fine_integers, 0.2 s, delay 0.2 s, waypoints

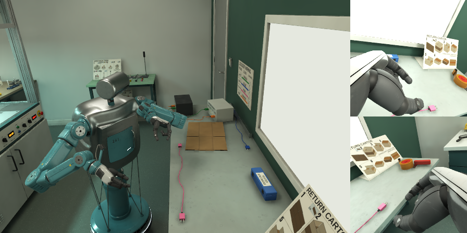R 545 -278 184, 45 69 -57, 84 -55 0, 22, tips 15 21 124, 15 73 126, 6 43 74. L 538 -20 287, 53 -65 -54, -78 -63 0, 22, tips 15 -21 124, 15 -72 125, 6 -43 74. Base. Camera 1304 -804 867, -60 70 -39, 77 64 -5
54514,-27779,18386,-21579,-11664,-11254,2173,1519,2113,12406,1502,7273,12565,609,4300,7429,53770,-2001,28674,22091,-10506,12013,2156,1530,-2133,12446,1544,-7239,12532,604,-4339,7442,0,0,0

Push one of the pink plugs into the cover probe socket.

54528,-27717,18271,-21581,-11665,-11259,2171,1504,2124,12406,1585,7296,12563,603,4296,7406,53865,-1979,28724,22208,-10585,11984,2221,1511,-2197,12383,1510,-7177,12556,597,-4421,7406,4837,-6935,3
